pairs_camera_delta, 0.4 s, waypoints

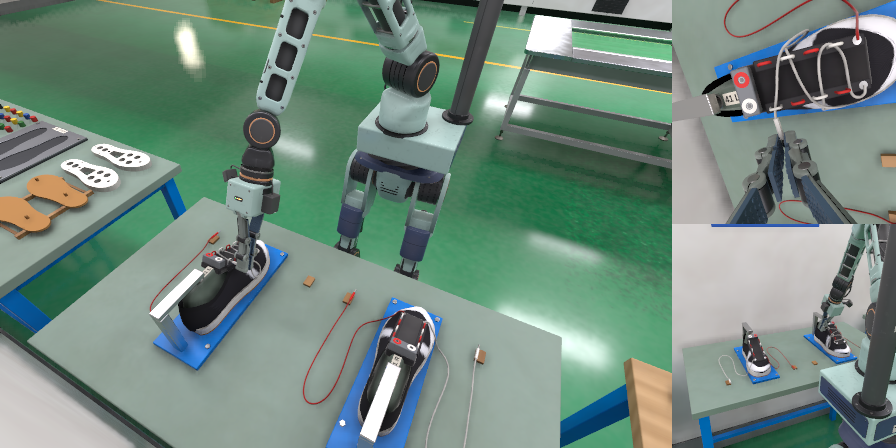R -194 80 706, -21 91 35, 38 -26 89, 4. Base. Camera 698, 2 -71 -71

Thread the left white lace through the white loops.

position x=+77 y=-19 z=-52 rotation rx=+7.5 ry=-13.2 rz=-11.7 grip=-4
